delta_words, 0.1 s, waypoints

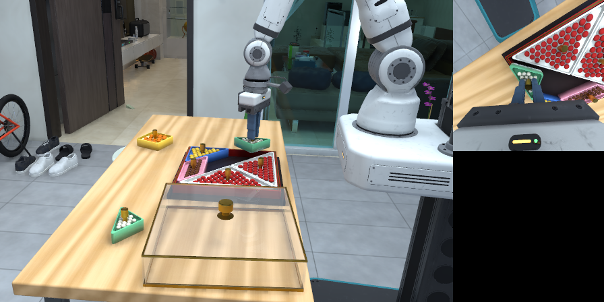R 86 366 1073, 0 100 0, -47 0 -88, 14. Camera 460, 1 36 93, 100 -3 0

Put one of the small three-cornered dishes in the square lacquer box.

R down 3 ccw 1 close 14
